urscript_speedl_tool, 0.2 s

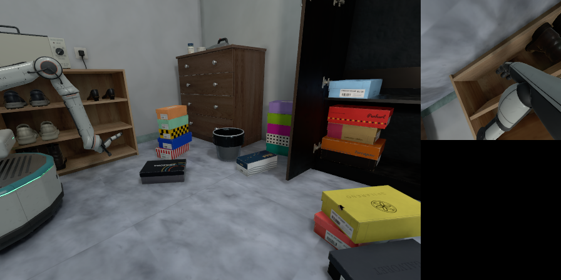R -730 399 1312, 26 -4 96, -79 56 24, 136, tips 22 -44 155, 30 176 156, 5 177 157, -18 178 152, -41 170 128. Base. Camera 614, -1 31 95, 100 4 0

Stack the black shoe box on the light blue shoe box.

speedl(in_tool([0.107, -0.063, 0.014, 0.41, 0.48, 0.37]), a=5)
rq_move(0)
set_thumb([0.000, 0.000, 0.000])
set_index([0.000, 0.000, 0.000])
set_middle([0.000, 0.000, 0.000])
set_ring([0.000, 0.000, 0.000])
set_little([0.000, 0.000, 0.000])
set_base([0.000, 0.000, 0.00])
